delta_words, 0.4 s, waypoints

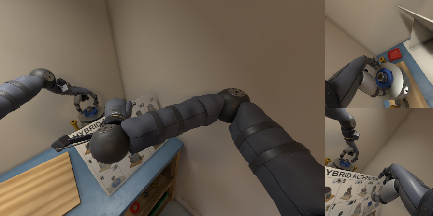R -156 303 345, -12 82 56, -18 -57 80, 32, tips 15 14 124, 15 79 126, 6 44 74, -10 40 66, -21 39 59. L -379 397 531, 0 100 0, -50 -1 -87, 66, tips 15 -6 124, 24 -87 126, 6 -87 125, -10 -41 65, -22 -39 59. Base. Camera 618, 0 60 80, 100 0 0

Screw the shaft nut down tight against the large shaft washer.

R near 1 close 1t500500500i500500500m500500500r500500500l500500499 L right 1 near 1 ccw 36 close 1t500500500i500500500m500499500r500500500l500500500 B500500500
